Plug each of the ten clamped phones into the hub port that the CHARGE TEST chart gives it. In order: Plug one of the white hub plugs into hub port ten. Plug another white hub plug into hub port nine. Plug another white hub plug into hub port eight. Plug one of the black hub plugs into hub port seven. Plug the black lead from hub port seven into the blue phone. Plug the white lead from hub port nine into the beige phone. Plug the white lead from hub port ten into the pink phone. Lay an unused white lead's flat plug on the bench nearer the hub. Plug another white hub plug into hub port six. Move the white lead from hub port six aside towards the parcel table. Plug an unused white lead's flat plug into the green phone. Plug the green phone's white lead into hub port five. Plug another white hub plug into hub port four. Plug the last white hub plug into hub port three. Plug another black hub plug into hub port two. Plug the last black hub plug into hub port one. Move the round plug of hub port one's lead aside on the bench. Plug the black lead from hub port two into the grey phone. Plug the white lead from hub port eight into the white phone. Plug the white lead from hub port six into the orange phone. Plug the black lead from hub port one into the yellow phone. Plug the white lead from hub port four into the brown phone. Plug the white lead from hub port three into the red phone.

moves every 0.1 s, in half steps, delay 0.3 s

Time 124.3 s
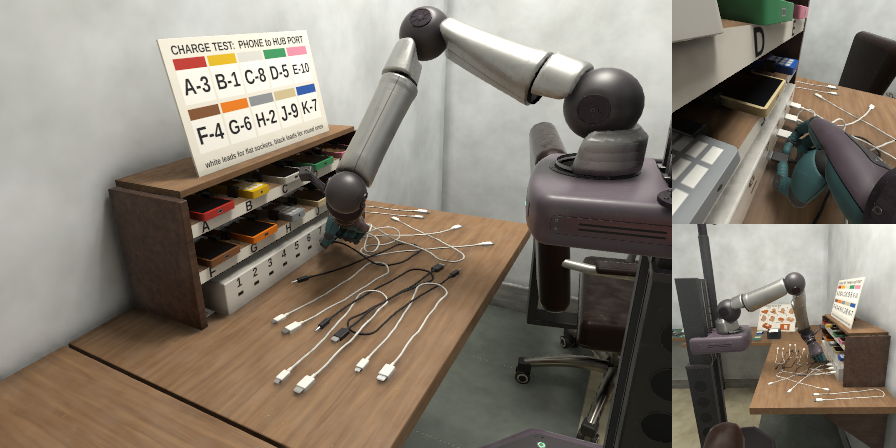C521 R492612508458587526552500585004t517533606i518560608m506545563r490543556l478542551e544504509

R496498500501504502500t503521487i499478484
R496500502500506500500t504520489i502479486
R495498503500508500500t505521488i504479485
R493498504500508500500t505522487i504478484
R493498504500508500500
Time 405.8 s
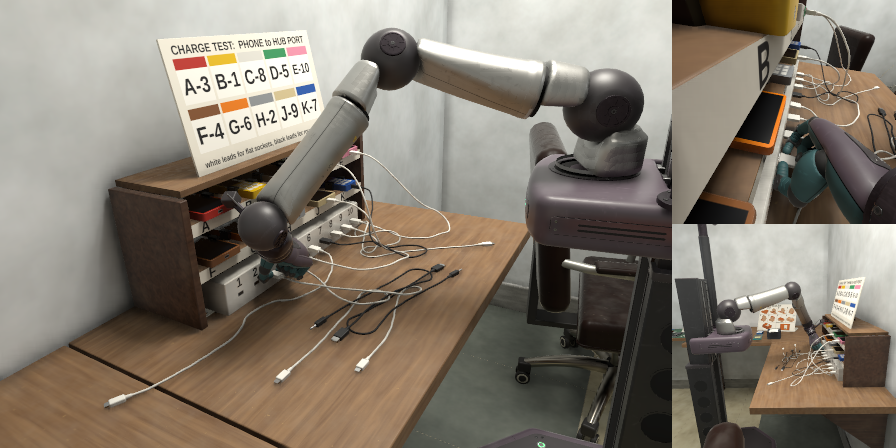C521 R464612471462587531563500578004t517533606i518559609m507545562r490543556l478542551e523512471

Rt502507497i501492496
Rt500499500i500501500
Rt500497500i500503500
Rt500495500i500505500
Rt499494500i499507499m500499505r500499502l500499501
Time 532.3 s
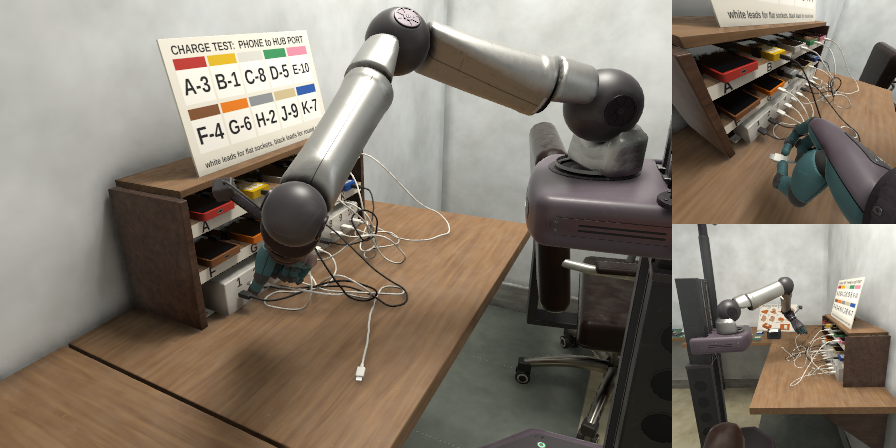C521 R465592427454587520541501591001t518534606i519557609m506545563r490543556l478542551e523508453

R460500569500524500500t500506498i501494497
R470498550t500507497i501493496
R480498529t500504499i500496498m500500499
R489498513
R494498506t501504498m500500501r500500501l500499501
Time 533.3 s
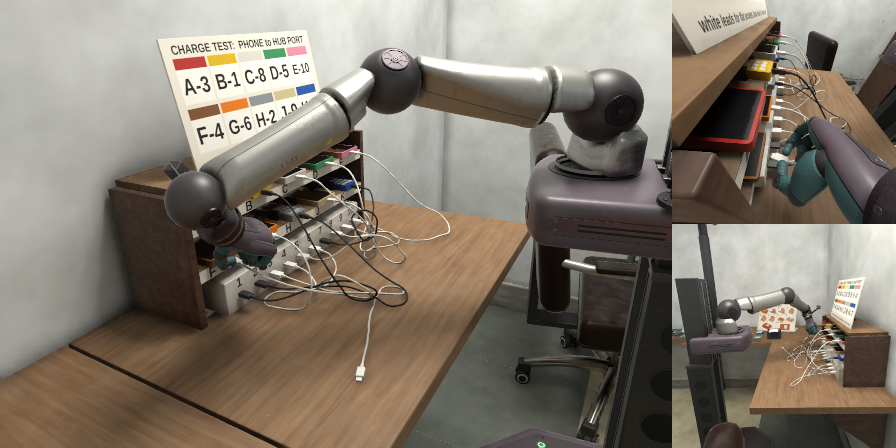C521 R454592445466587536573500568002t519534607i518557608m506545564r490543557l478541552e521519452

R505496513500464500500
R505496513500464500500
R503498510500474500500t500504498l501500500
R499498507r500499500
R497498504
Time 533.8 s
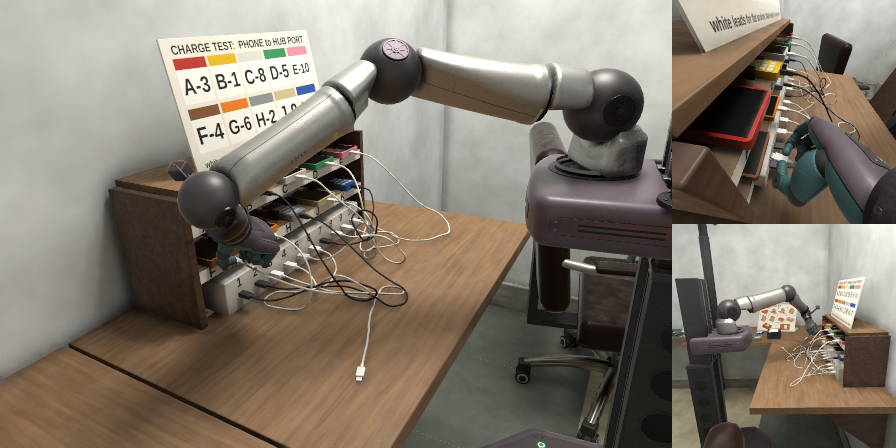C521 R454592446460587530560500580002t519534607i518557608m506545564r490543557l478541552e522513458

R497498504
hold
hold
hold
Rt500505498i501495497m500500501
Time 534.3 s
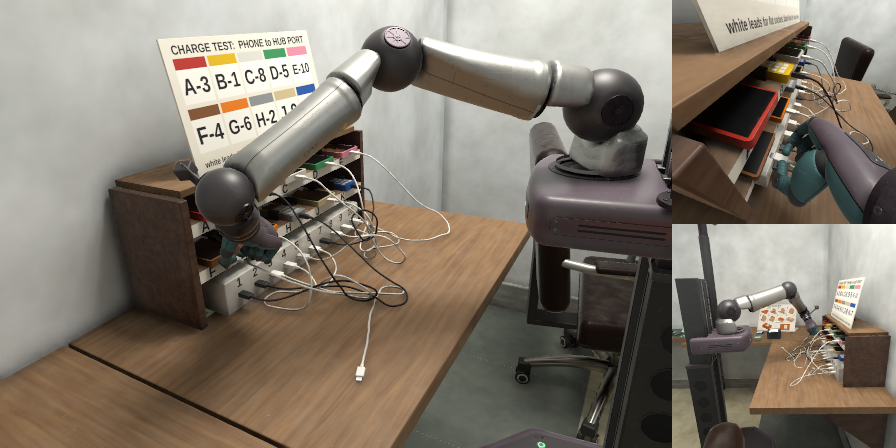C521 R453592447458587527555500584002t519534606i518557608m506545564r490542557l478541552e522512459

R502498504t501509496i502492495
R500496504t500511495i502490494m501500500
R498496505500502500500m500500499r500501499
R496496505500504500500t501511495i502489494l500501499
R496498505500506500500
R494498506500508500500t502513493i503487492
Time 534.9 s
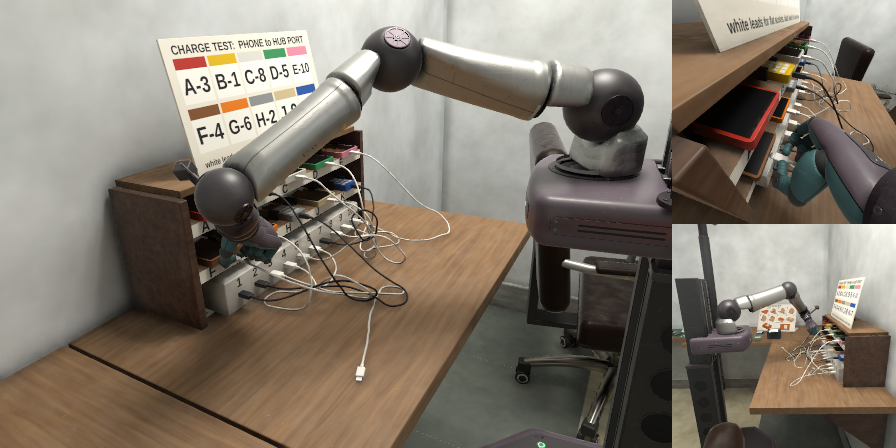C521 R452592447458587527555500584001t518534607i518557608m507545564r490542557l478541552e522512459

R495498507500508500500t502515491i502485490m500501499
Rt503517490i503483489
Rt503519488i504482487
Rt504521487i504480486
Rt504522486i504479484
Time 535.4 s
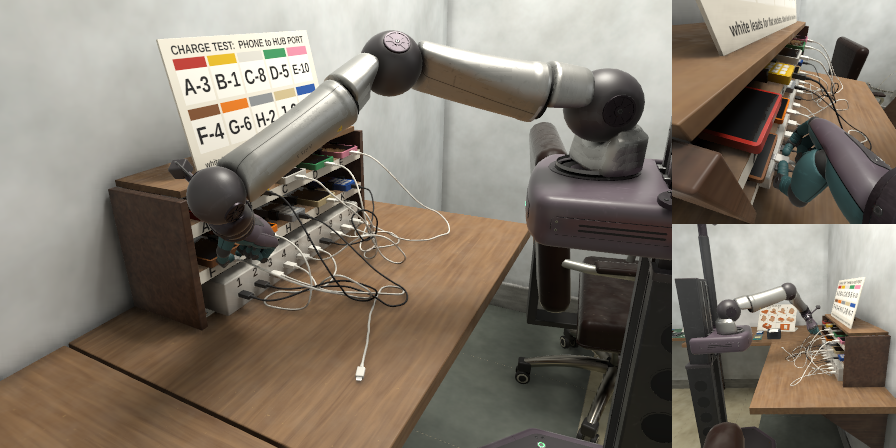C521 R452591448460587529559500581002t517535607i519557608m506545563r490543556l478542551e522514458

R497498504t505522486
hold
R496498505501502502500
R494498506
R492498507501504502500
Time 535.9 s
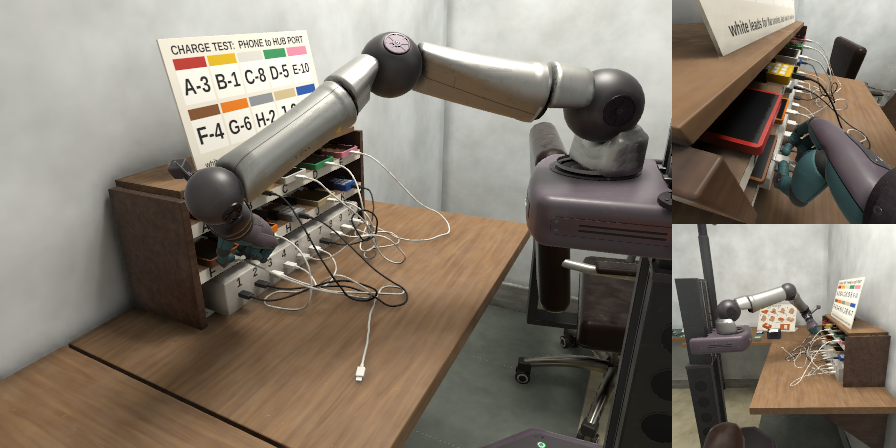C521 R452591448460587530559500580002t517535607i519557608m506546563r490543556l478542551e522514458

R493498508500504500500
R493498508
hold
hold
hold
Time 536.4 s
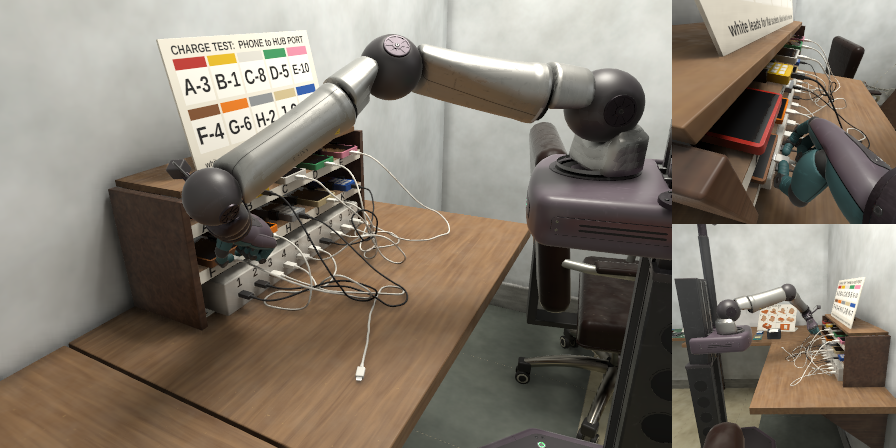C521 R451591448461587531561500579002t517535606i519558608m506546563r490543556l478542551e521515457

hold
hold
R503498501
hold
hold
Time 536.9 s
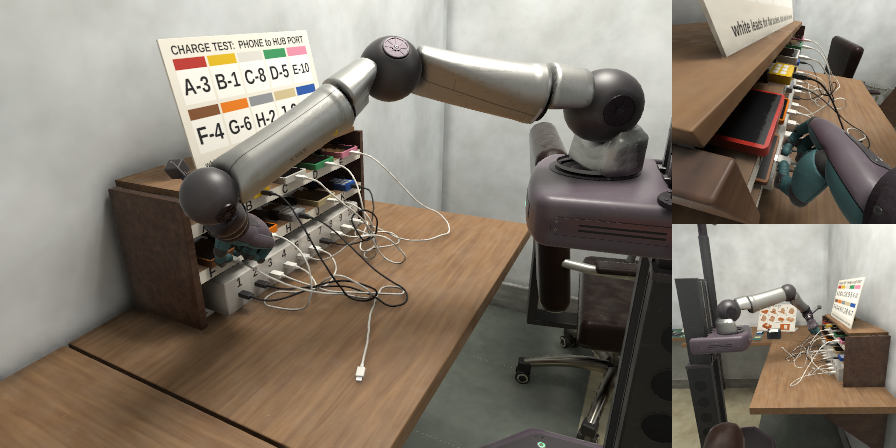C521 R451592448461587531561500579001t516535607i519557608m506546563r490543556l478542551e521515457

hold
hold
R503498501
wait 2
Rt506522486
Rt504514492i502486491
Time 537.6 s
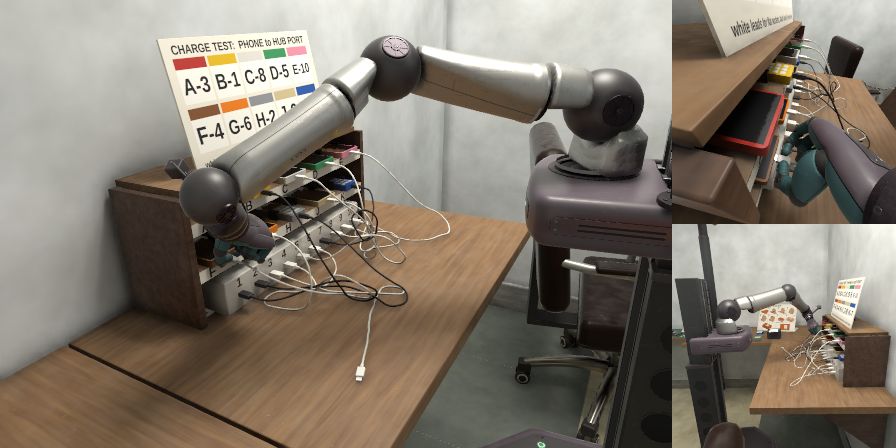C521 R451591448461587531561500579001t516535607i519557608m506546563r490543556l478542551e521515457

R500498504t500503499i500497499
R498498505t500498500i500502500
Rt499496500i499504500
Rt500495500i500505500
Rt500497500i499505500m500500501r500500501l500500501
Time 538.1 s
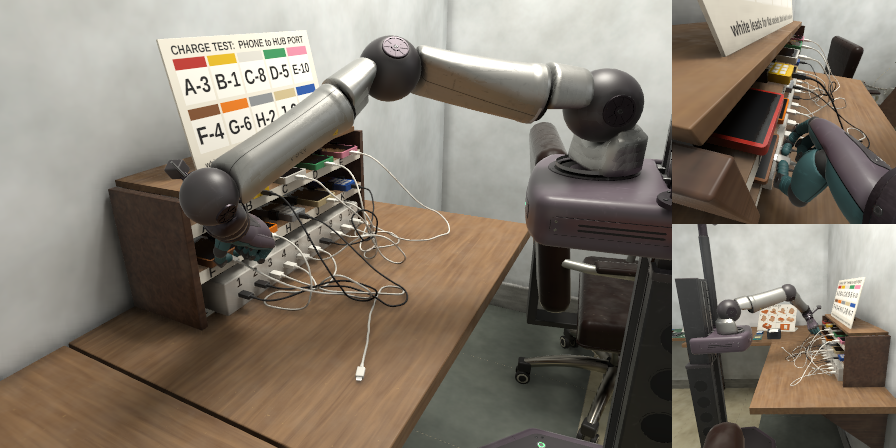C521 R451591448461587531561500579002t517535607i519557609m506546563r490543556l478542551e521515457

Rm500499505r500498503l500498504
Rt501500500m500498507r500499503l500499503
Rm500498507r500498506l501498505
Rm500500506l500500503
R510498497m500500505r500500504l500500503
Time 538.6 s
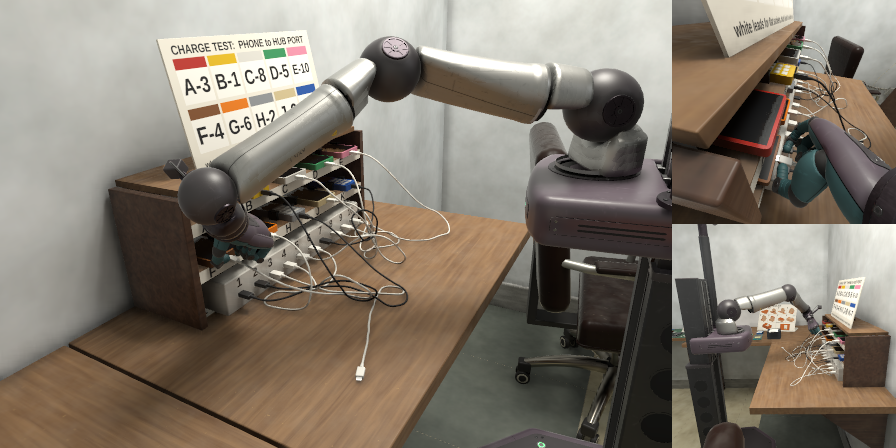C521 R450592449461587531561500579008t517530607i518563608m506545566r490542558l478541553e521515457

R524502489r500500502l500500502
R530504484r500500502
R525504487
Rr500500502l500500501
Rr500499501
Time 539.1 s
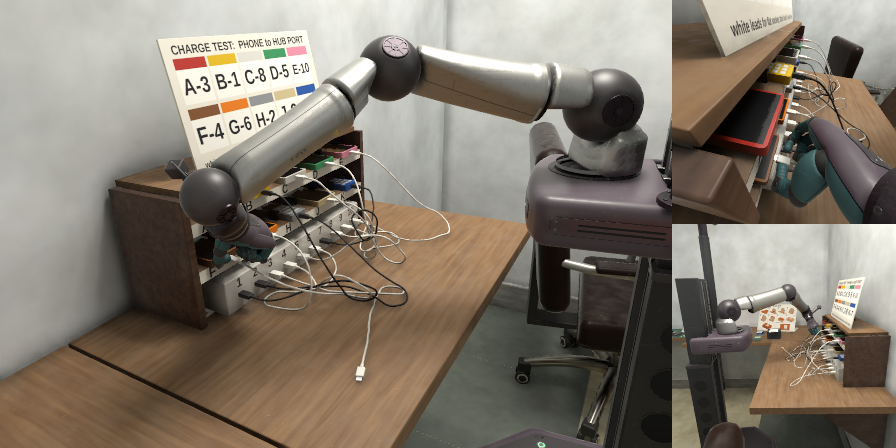C521 R452592447461587531561500579008t517531607i518564608m506543574r490541564l478540558e521514457

hold
Rl501499501
hold
hold
R504498500
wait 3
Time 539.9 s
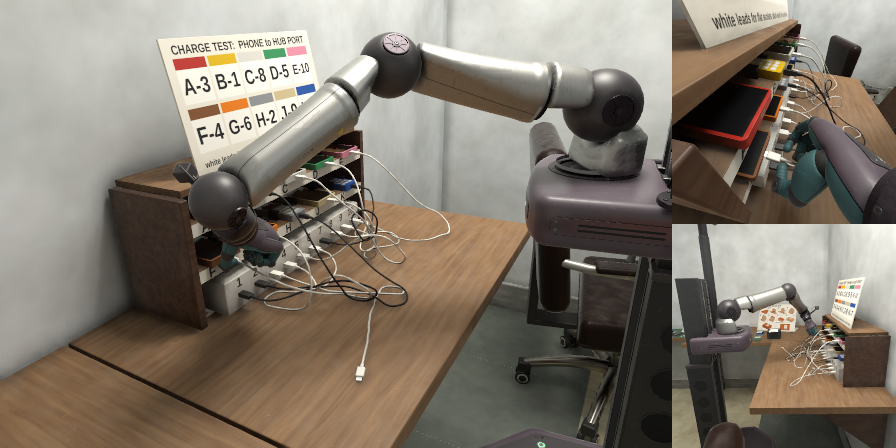C521 R454592446461587531561500579008t517530607i518564608m506543574r490540566l479539560e522514457

R502502499
R502504499t500505500i500494500
hold
hold
Ri501494500
Rt500501500i501494500
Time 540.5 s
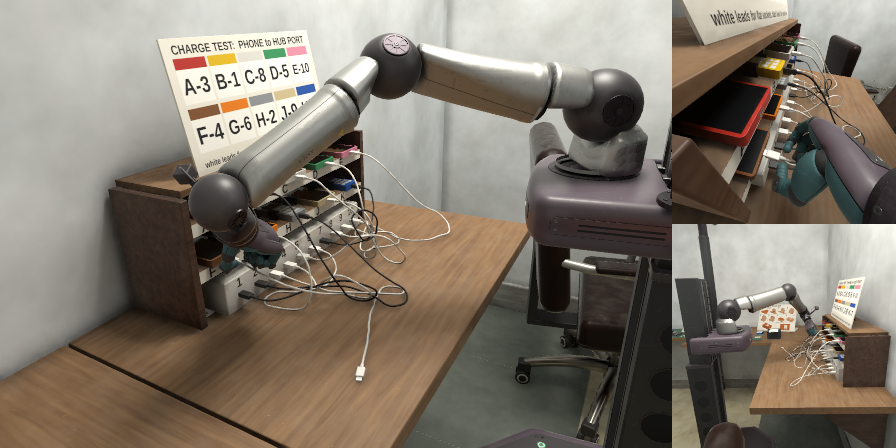C521 R454593446461587531561500579003t517534607i518560609m506543574r490540566l479539560e521514457

Rt500501500i501494499
Rt500502500i501494499
Rt500498499i501494498
Rt500498499
Rt501505497i501495497
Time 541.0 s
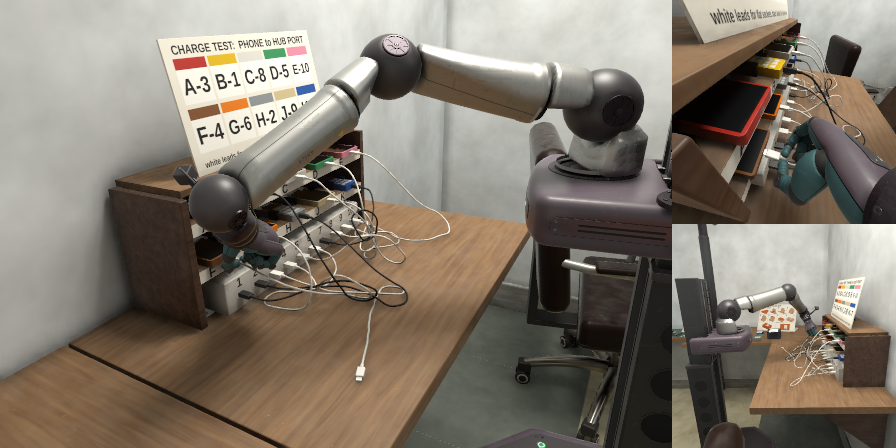C521 R454593446461587531561500579000t517535607i519553609m506543574r490540566l479539560e521514457

Rt502515493i502490492m500500497r500501498l500500498
Rt503522487i504484486r500500497
Rt503522486i504482485m500500497l501500497
R501494502m500500497r500500497
R500492504m500500497r500500497l501501497
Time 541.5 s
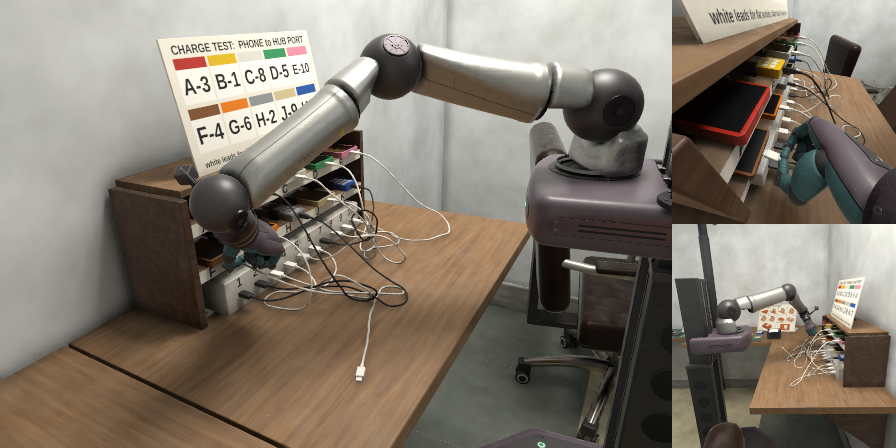C521 R454593446461587531561500579000t518539605i520549606m506544572r490540564l479539558e521514457

R496492509t503520487m500500497
R490494515m500500497r500500497l500500498
R487496518m500500497l500500498
R484498520m500500497r499500497l500500498
Ri504482486m500500497r499501498l500501498
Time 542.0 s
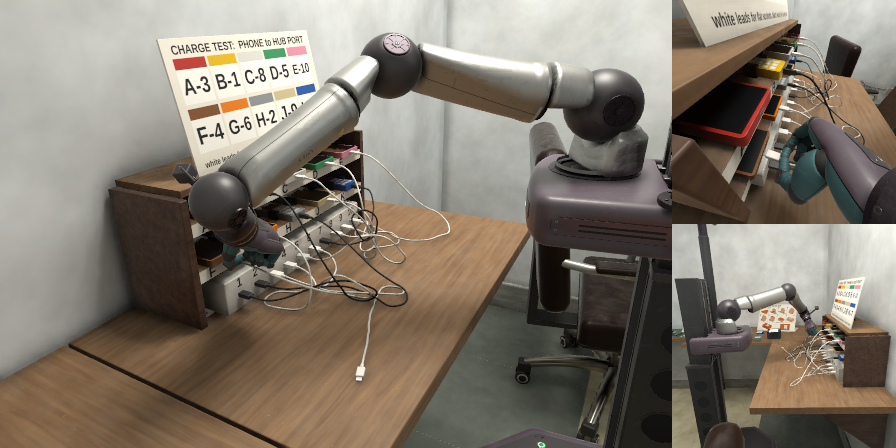C521 R454592446461587530561500579000t518540605i520548606m507544568r491540560l479540555e522514457

R490500515
Rm500501498r500501499l500501499
Rr500501499l500501499
Rr500501499
Rr500501499l500501499
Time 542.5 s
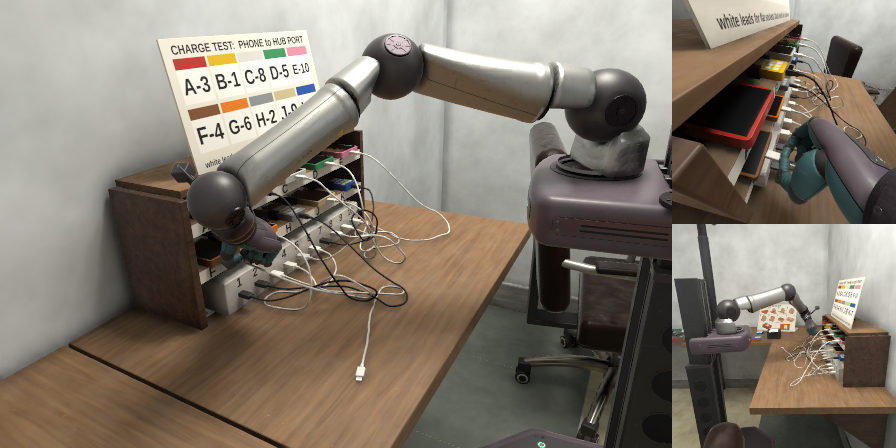C521 R453592446461587530561500579000t518540605i520548606m507544564r490541558l479541552e521514457

Rr500501499
R499500503500500500500r500501499
Rr500501499
R499500503
hold
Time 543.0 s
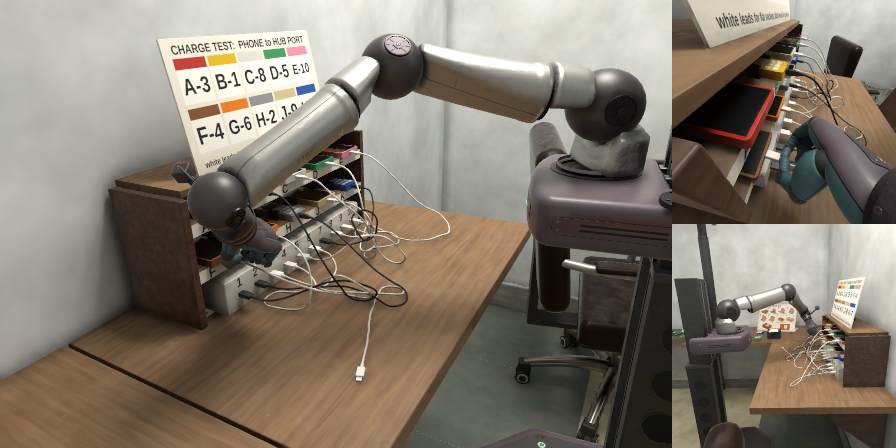C521 R454593446461587531561500579000t518540605i520548606m507545563r490542556l478542551e521514457

hold
R503498501500500500500
hold
Ri504482485
hold
hold
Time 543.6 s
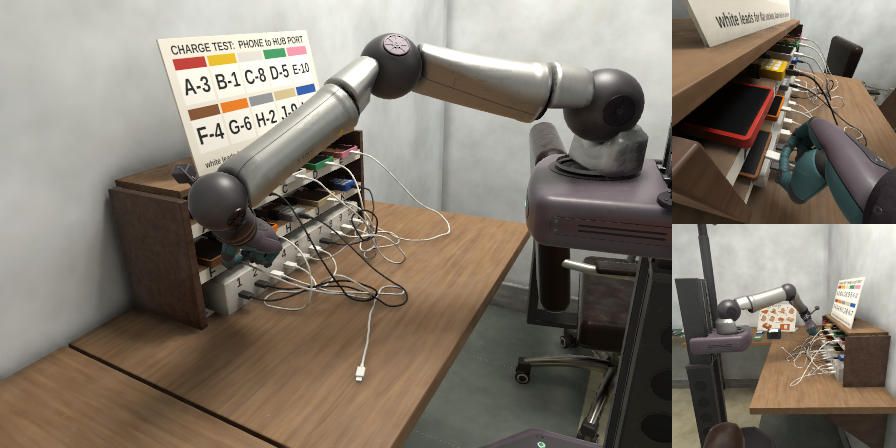C521 R454593446461587531561499580000t518540605i520548606m507545563r490543556l478542551e521514457

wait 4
Rt502516489i503486489m500500501r500500501l501499501
Rt501505496i501499497m500500504r500499504l501498504
Rt500495501i499510501m500500507r500498508l500499505
Rt500493502i498512502m500499509r500498506l501498507
Rt500492502i497512502m500499508l500499505
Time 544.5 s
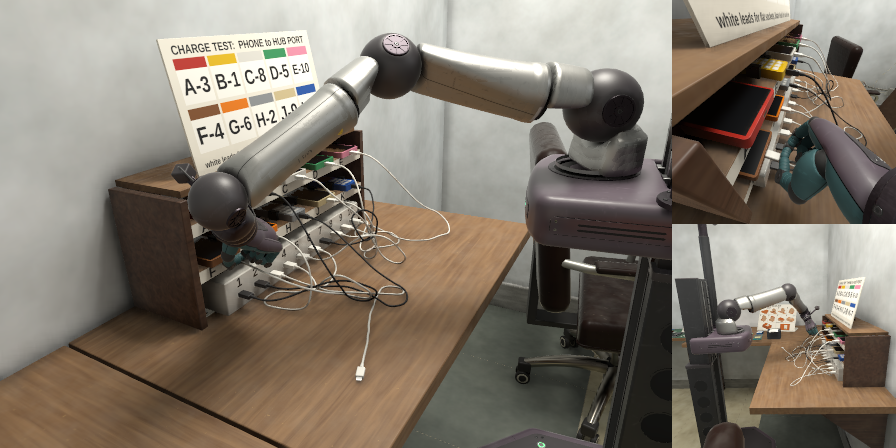C521 R454593446461587530561499580000t518540605i520548606m507545563r490542556l478541551e521514457

Rt500494502i497509502r500500502
R504496503t500498500i499502500r500500502
Rt500501500i500499500
R504492500499502503500r500500502
R507484496t500498500i500501500
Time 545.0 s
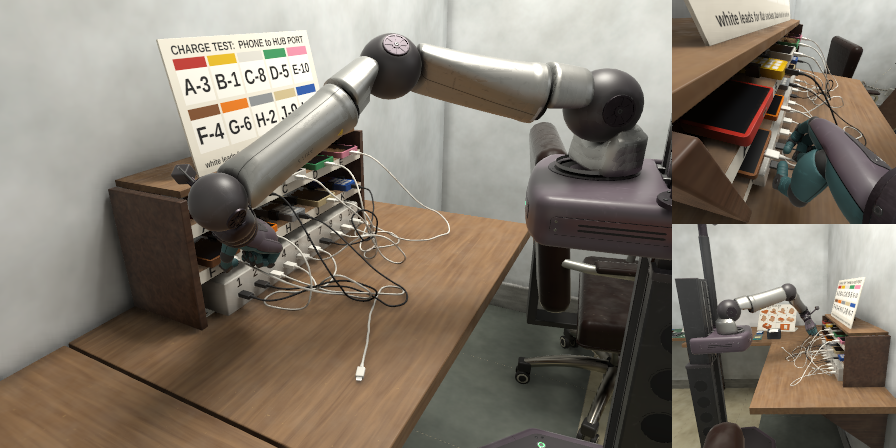C521 R454593446461587530560499580006t518532607i518563608m507543574r490540564l478539559e521514457

R523468480498492501500i500502500
R542454461500478500500
R554452436500456500500
R556460419500436500500
R561478419500422500500
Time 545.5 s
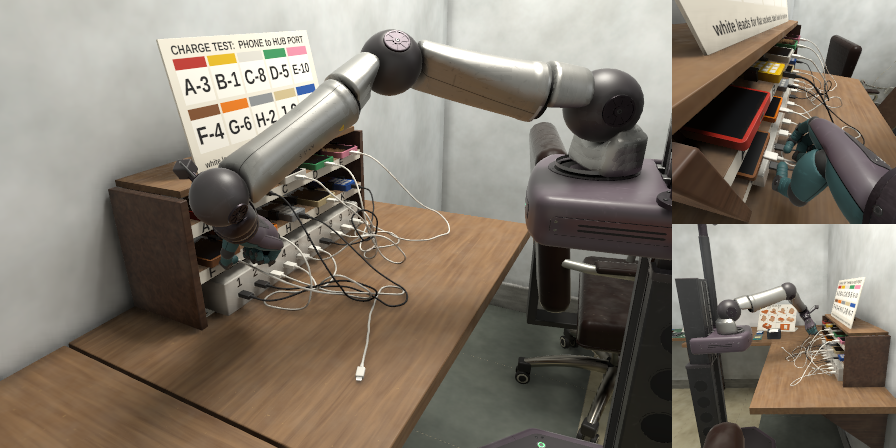C521 R456589444460587529559500581007t518531607i518563608m507543575r490540566l478539559e523509459

R568494429500414500500
R579506445500412500500
R586510458500410500500
R589510467500410500500e538446552
R589510472500410500500e540452556
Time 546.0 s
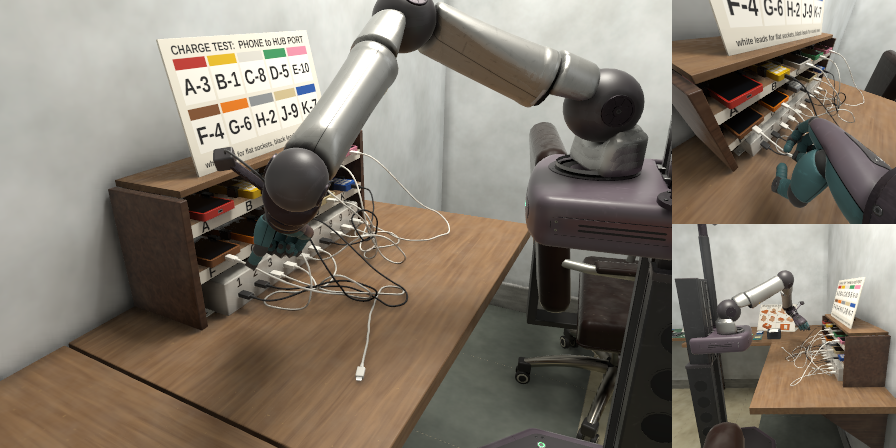C521 R470584426450586502503500600008t517531607i518564608m507543575r490540566l478539559e530493463

R589514472499412498500e537462555
R588520473499412498500e534470554
R585532472500412500500e523490554
R580548472500410500500e507512555
R570568469500412500500e489542556
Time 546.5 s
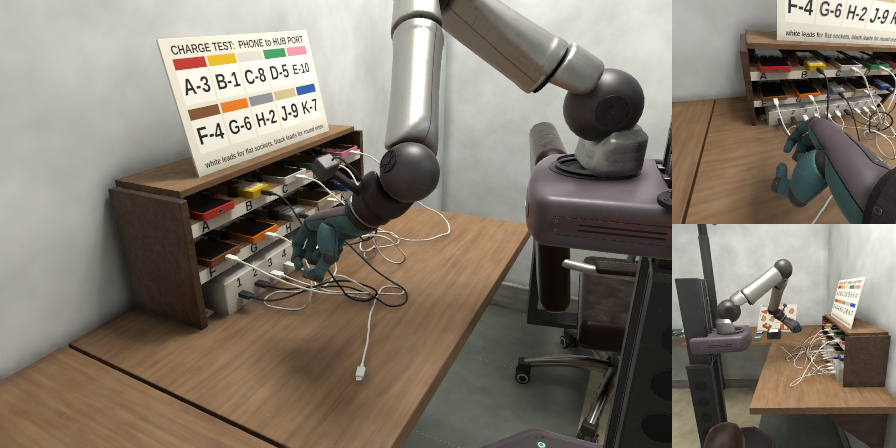C521 R487587418458586472445500584008t517531607i518564608m507543575r490540566l478539559e538482474

R556586469499418498500e474570557
R538596473499436498500
R523592479500458500500
R509566488498478501500
R504534495
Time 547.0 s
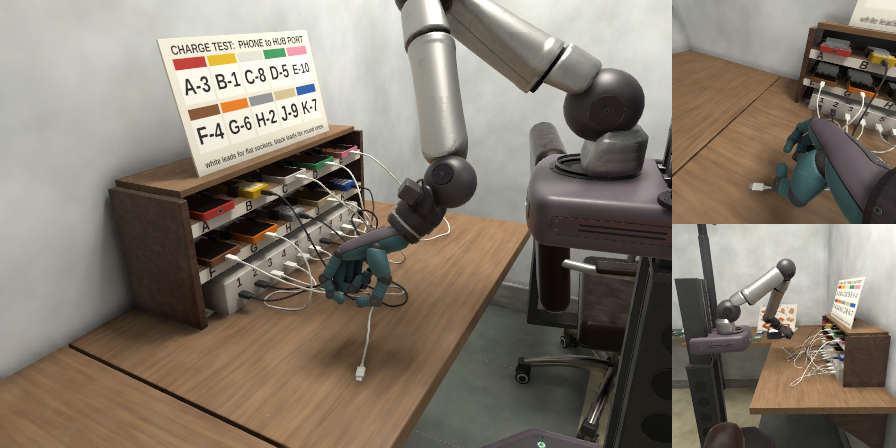C521 R503600410484587453405500533008t517531607i518564608m507543575r490540566l478539559e535492485

hold
hold
R501500502
R500502500
R497514486
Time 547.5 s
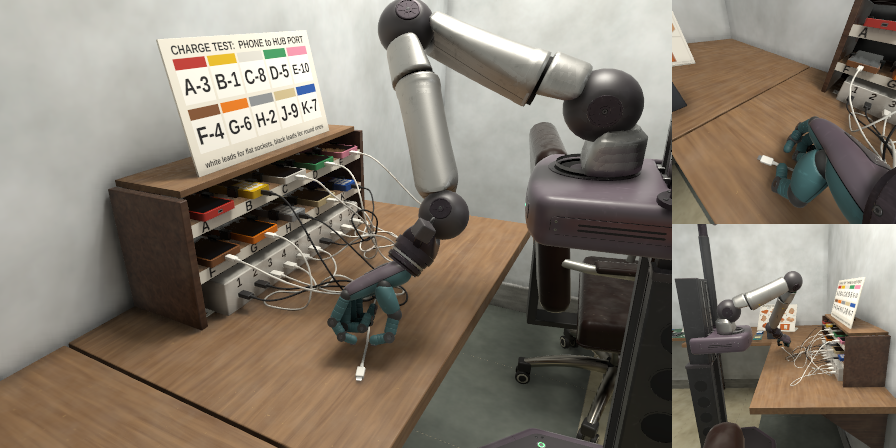C521 R505611408491586451402500519008t517531607i518564608m507543575r490540566l478539559e532501487

R493528470
R492538464
R495538471
R500528484
R502516495
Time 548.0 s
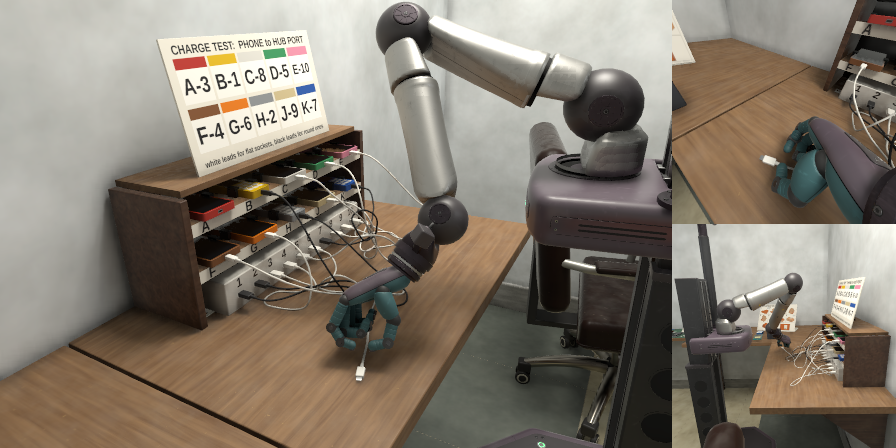C521 R504614405491586450402500519008t517531607i518564608m507543575r490540566l478539559e528505483

R502508499
R503504501
hold
Rt499503500i500497500
Rt499505500i500495500
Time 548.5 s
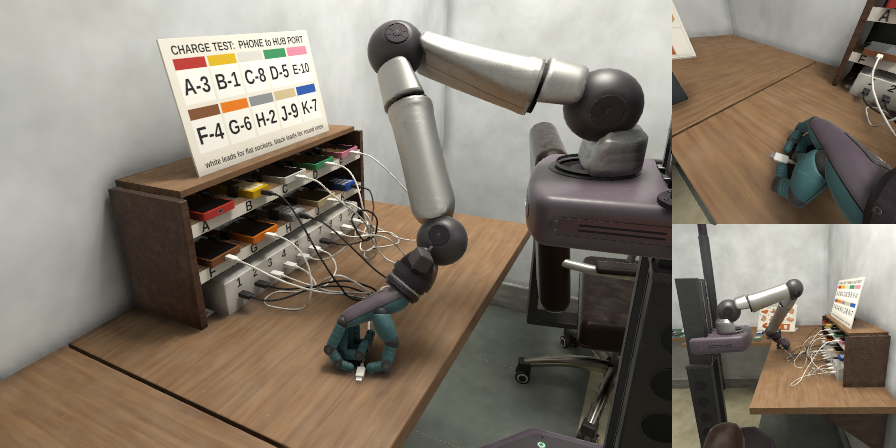C521 R504619402490586450402500519008t518531606i518563608m507543575r490540566l478539559e526510481

hold
Ri500496500
Rt500499500i500500501
Rt500500499i501498499m500500499r500500499
Rt500503498i501495498m500500497r500500497l500500498
R503502501502500499500t500506497i501493497l501500497
Rm500500497r500500497
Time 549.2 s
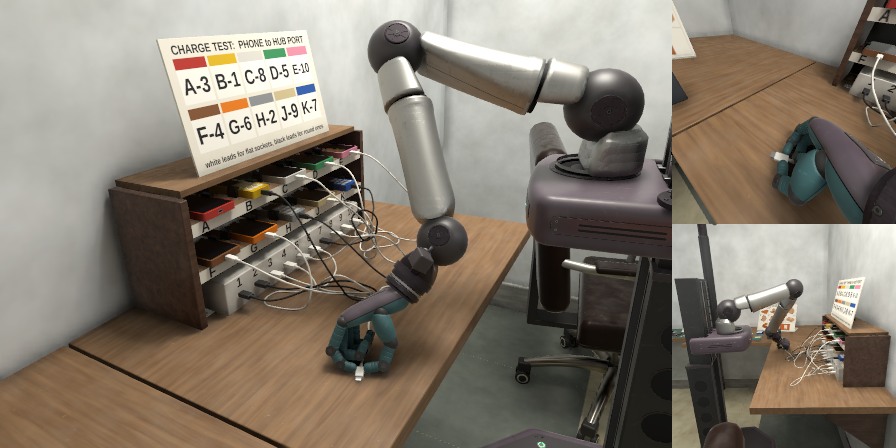C521 R503619402490586451402500519002t518534606i519559607m507543574r490540566l478539559e526510481

Rt500508497i501493497m500500497r500500497l501501498
Rm500500497l501501498
Ri501492497m500500497r500500497l500500498
Rm500500497l500500498
Rm500500497r499500497l500500498
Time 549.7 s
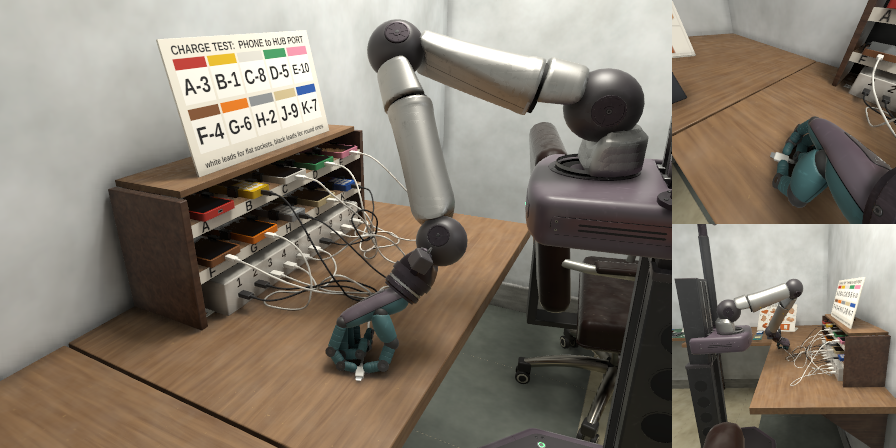C521 R503619402491587451402500519001t518535605i519558607m507544570r491540561l479540555e526509481

R504502498
R497484481m500500497r500501498l500501498
R489462458
R471452429t500507497i501493497m500501498r500501499e498466446
R457456412t500504498i501496497m500501498r499501499l500501499
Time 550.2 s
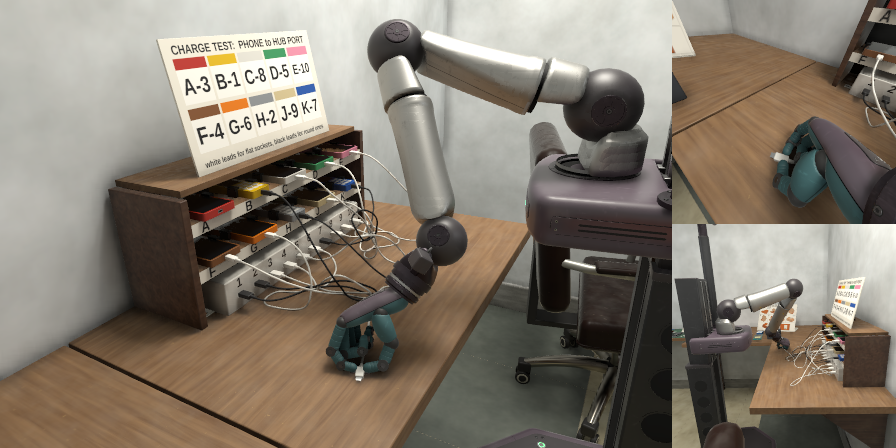C521 R503618400491587451402500519001t518535606i518558608m507544565r490541558l479541552e526509480

R439464410500508500500t500503499i500497498m500501499
R423464421498516501500i501497498r500502500
R416456446498534501500m500500501r500501500l500500501
R412446473500550500500e503484439
R420438500500564500500
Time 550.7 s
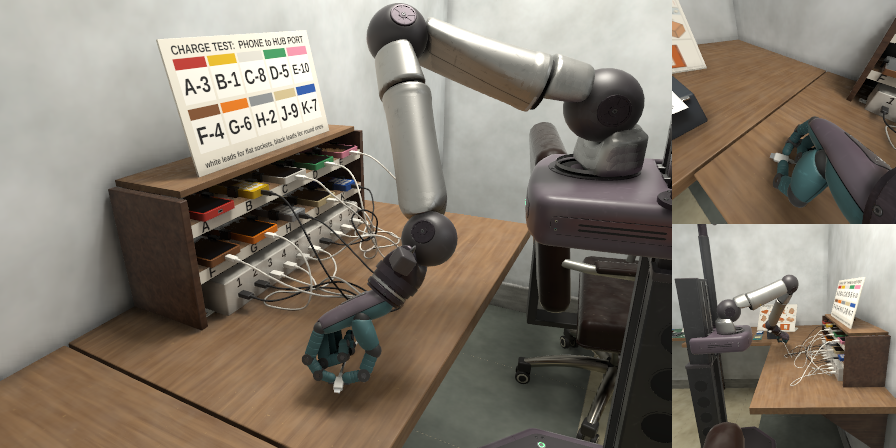C521 R492610384489587452403500523002t518535606i518558608m507545563r490542557l478542551e525502465

R430434522501572502500i500496498
R442434541501576502500t501504498i501495498
R450434550500578500500t501505498i501494498l501500499
R461436558500580500500t501506497i501493497m500500499
R466438562500580500500t501507497i501493496r500501499
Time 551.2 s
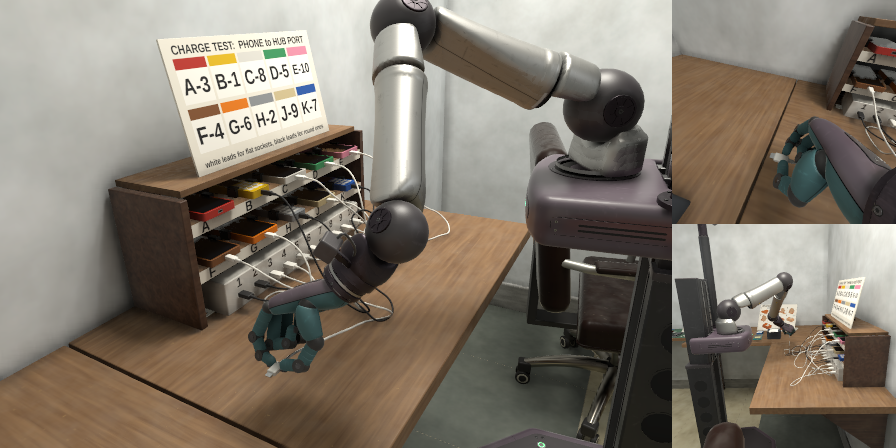C521 R474597384468587462423500564002t518535606i518558608m507545564r490542557l478542552e527498455

R473442567503582501500t501508496i501492495
R477444570502582499500t501509496
R483446573500582500500
R486448578500582500500
R488450582501582502500
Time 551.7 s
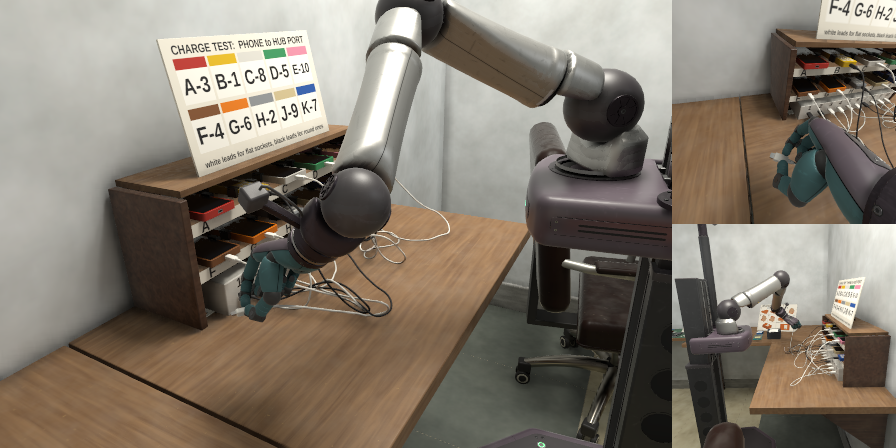C521 R465584399452587487474500597002t518534606i518558608m507545563r490543556l478542551e528496449

R488452586503580501500
R490458590502578499500
R491466596502576499500e496512493
R488476602500572500500e497508490
R481482604501568502500t500506497i501494496e495514491
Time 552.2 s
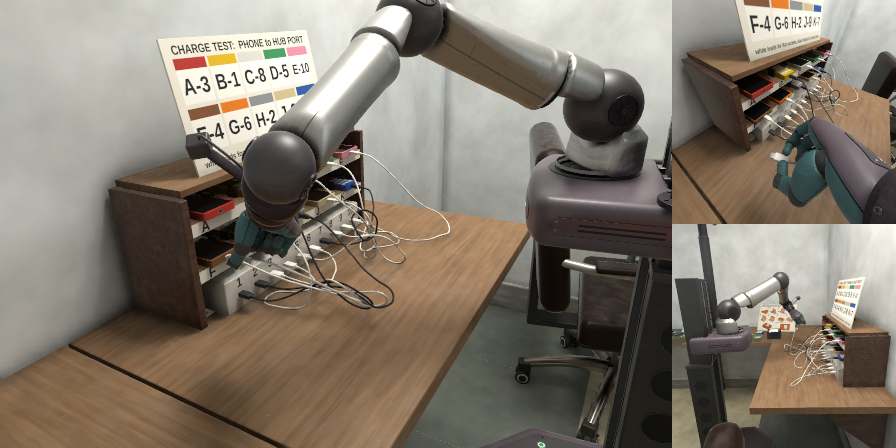C521 R462574417453587517534501594002t518534606i518558608m507545563r490543556l478542551e527499448

R474490598501550502500t501504499i501496498e494518497
R469496590500530500500e491518505
R472498565502514499500m500500501r500500501l500500501e494518506
R480496538t500504498
R489498517
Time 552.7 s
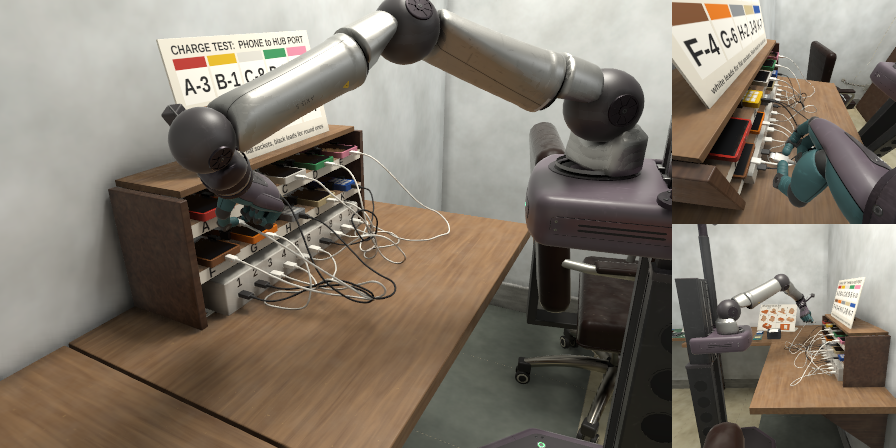C521 R457571440465587535572500570002t518534607i519558608m507545563r490543556l478542551e526501448

R495498507
R497498504
hold
hold
hold
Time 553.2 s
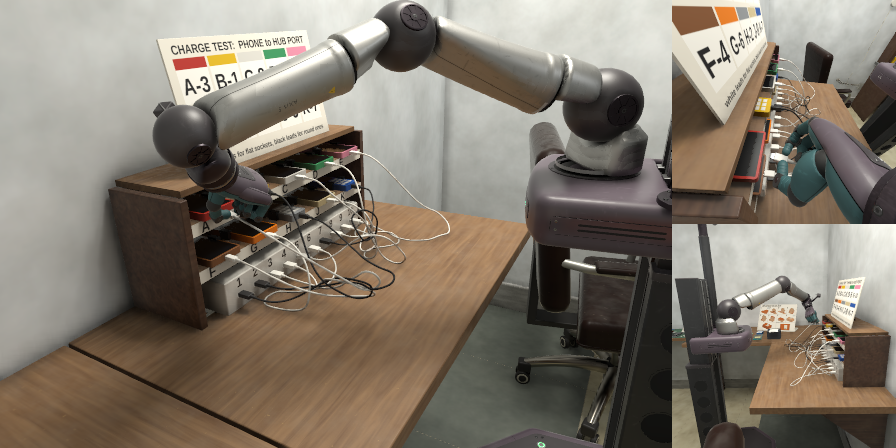C521 R454570445466587537573500568002t518534606i519558608m507545564r490543557l478542552e525503448

R506500506498490501500
R506500511497478499500
R505498513497472499500
R505496513496472497500
R502498508499480498500
R499498507499490498500
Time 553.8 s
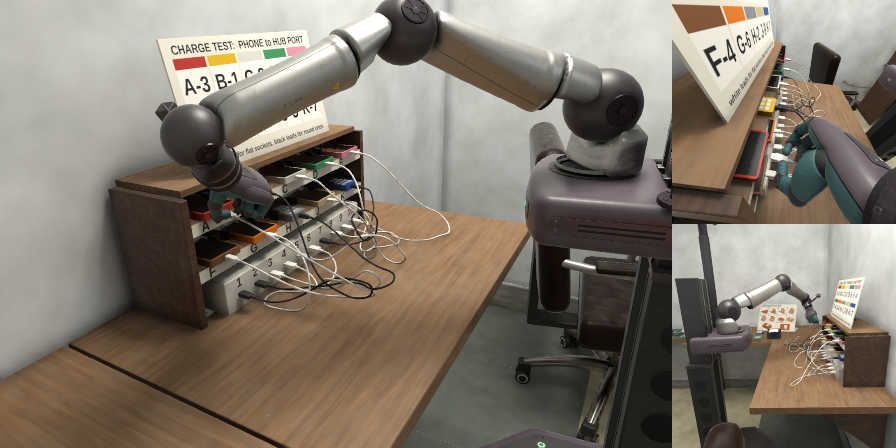C521 R454571446463587533566500575002t518534606i519558608m507545564r490543557l478542552e526499451

hold
R498496505
hold
hold
R503498501
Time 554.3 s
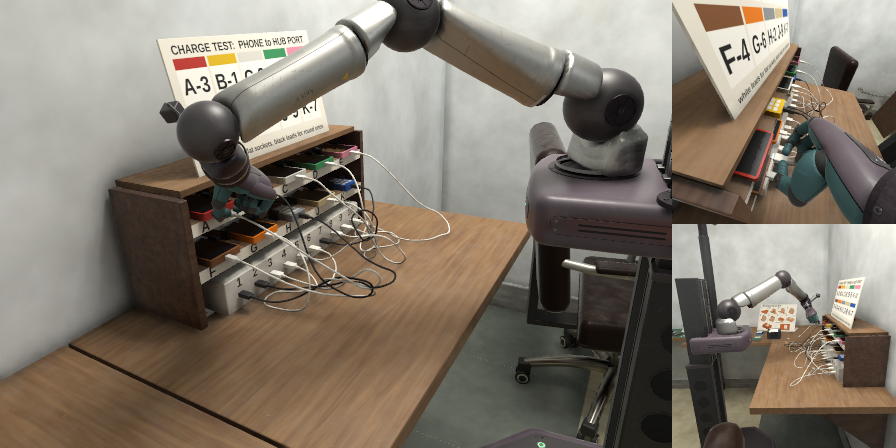C521 R453571447462588528559500580002t518534606i519558608m507545564r490543557l478542552e528496454

hold
hold
hold
R502498499
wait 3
Rt501505498i501495497m500500501r500499500
R502498504t501508496i501492495
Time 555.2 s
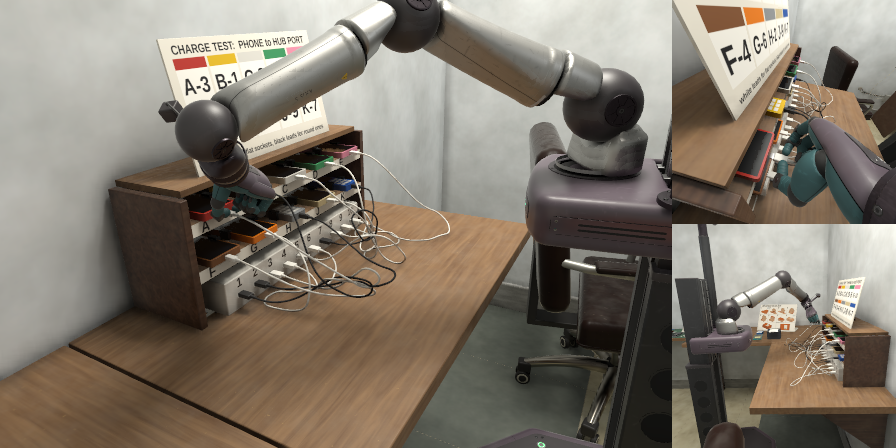C521 R453571447462588529559500580002t518534606i519558608m507545564r490543557l478542552e527497453

Rt502510495i502490494
R498498505m500500499r500501499l500500499
R497498504500502500500t501511495
R497498504500504500500i501490494
R496498505t501513493i501488492m500500499
R497498506500506500500t502515492i502486491
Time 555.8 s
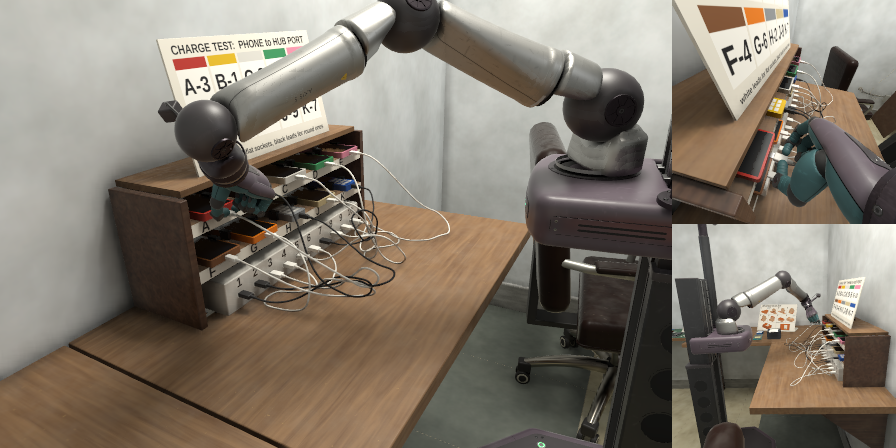C521 R452571447462588528559500580001t519535606i519557608m507545564r490543557l478542552e527497453

R495498507501506502500t503517490i503484489
R494498506501506502500t504519489i500482488
Rt506521487i503480486
Rt506522485i505480485
hold
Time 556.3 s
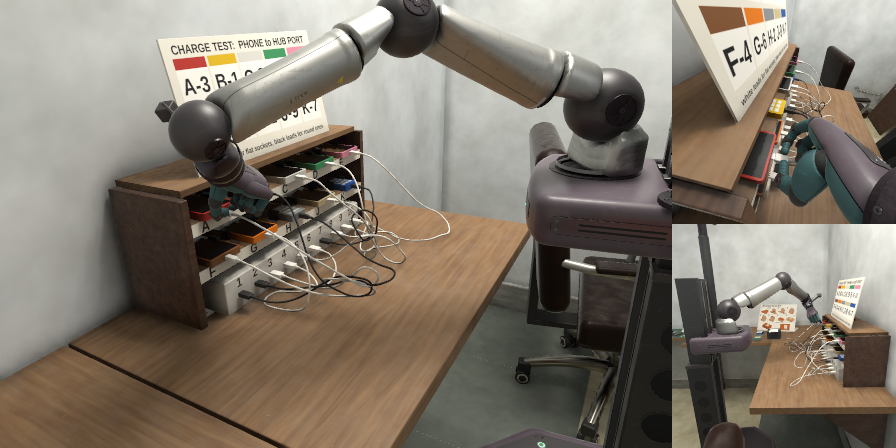C521 R451571448463588530563500578001t516535607i518558608m507545563r490543556l478542551e526499452

hold
R499496507
R498496508
R496494509
R494494510498500501500
hold
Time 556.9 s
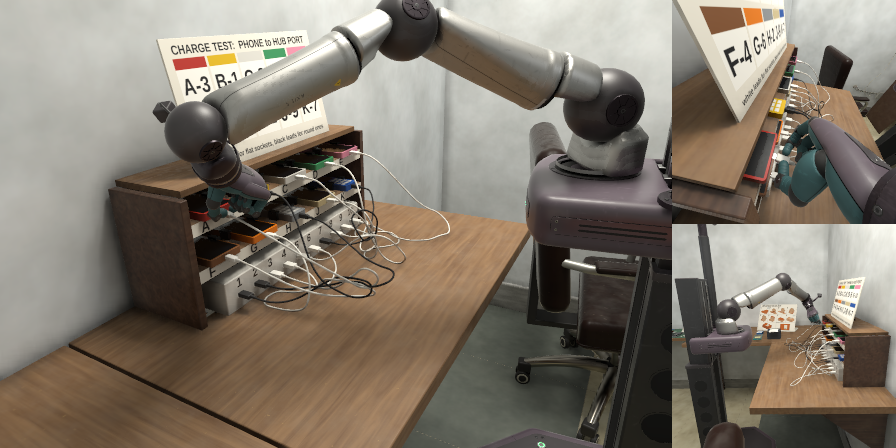C521 R451571448463588531563500578001t516535607i518558608m507545563r490543556l478542551e526499452

R496496509
hold
hold
R498496508t503512494i502489494
R501496506t500501500i500499500
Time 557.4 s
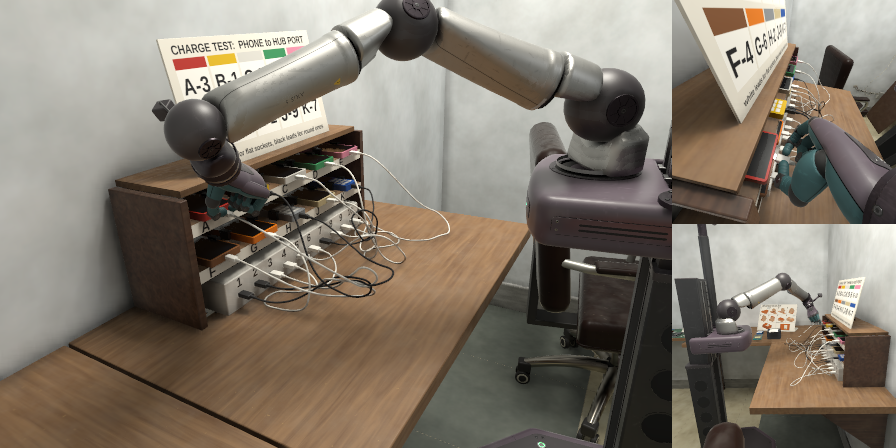C521 R451570448463588530563500578001t516535607i518558608m507545563r490543556l478542551e526499452

Rt500498500i500502500
R505498502t500495501i499504499
R518502490t500495502i499505500
R531504481t500497500
R527504483t501500499i500502500m500499505r500498503l501498502
